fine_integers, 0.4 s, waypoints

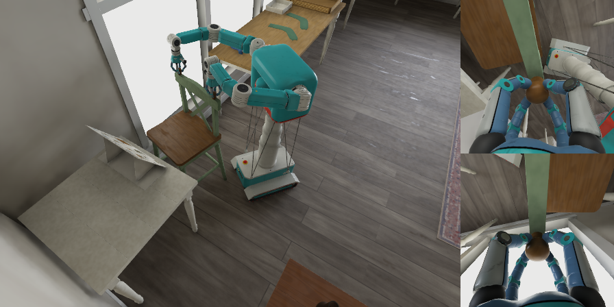R 554 -424 273, -1 0 -100, 93 -36 -1, 27, tips 0 -20 121, 20 0 122, 0 21 121, -20 0 122. L 409 -100 281, -1 0 -100, -55 -84 0, 28, tips 0 21 121, 21 0 122, 0 -21 121, -20 0 121. Base. Camera 764 1134 1302, -22 -58 -78, -94 35 1
55362,-42390,27283,-25880,-17783,113,2712,0,-1991,12100,1991,0,12154,0,2061,12130,-2013,0,12170,40939,-9994,28113,-30101,8983,175,2792,0,2065,12143,2098,0,12170,0,-2066,12138,-2043,0,12123,0,0,0

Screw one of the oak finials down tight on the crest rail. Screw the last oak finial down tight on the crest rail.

55345,-42440,27430,-28396,-13374,149,1000,0,364,10646,-1458,0,9602,0,-1419,9673,1449,0,9687,40962,-10021,28173,-30143,8891,180,1297,0,-402,10568,-1373,100,9592,100,1334,9836,1245,100,9743,24,0,-1
